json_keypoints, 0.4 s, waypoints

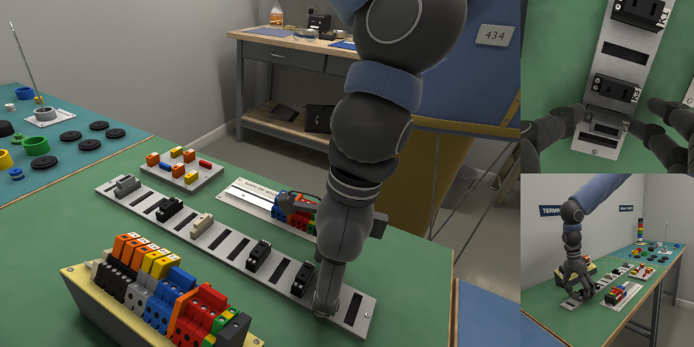R 692 -371 34, 0 0 -100, -99 10 0, 63, tips 0 -38 177, 15 58 178, -15 36 178. Camera 983 -429 418, -81 -15 -56, -21 98 5
{"arm": {"points": [691.6, -371.0, 154.5, 733.3, -374.7, 34.7, 651.1, -366.3, 34.3], "thumb": [0.0, -38.1, 176.9], "index": [15.2, 58.2, 178.2], "middle": [-15.2, 36.0, 178.4]}}

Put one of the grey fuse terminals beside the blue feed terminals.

{"arm": {"points": [691.1, -371.1, 159.6, 724.7, -374.0, 39.8, 658.9, -367.3, 39.4], "thumb": [0.0, -25.0, 174.1], "index": [15.2, 59.0, 178.1], "middle": [-15.2, 18.2, 174.0]}}
